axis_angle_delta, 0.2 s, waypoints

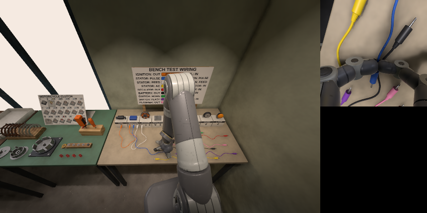R 424 -2 4, 3 1 -100, 98 20 4, 0, tips 0 -5 156, 30 113 166, 0 15 158, -30 113 166. Base. Camera 21 138 908, 71 -17 -68, -23 -97 0

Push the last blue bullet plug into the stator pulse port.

position: 0.0 0.0 -0.2; rotation: -0.11 0.99 -0.04 0.2; thumb: 0.0 0.8 -0.5; index: 0.0 -0.8 0.5; middle: 0.0 -1.3 -0.6; ring: 0.0 -0.8 0.5
base: 0.0 0.0 0.0
